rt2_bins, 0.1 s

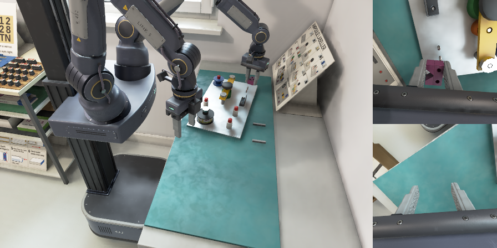R 362 -254 190, 0 0 -100, 48 88 0, 57. L 591 238 76, 0 0 -100, -90 45 0, 29. Base. Camera 461 -833 714, -12 74 -66, 99 16 0

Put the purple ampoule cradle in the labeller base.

0 128 128 128 128 128 128 122 126 124 125 128 128 141 252 128 128 128
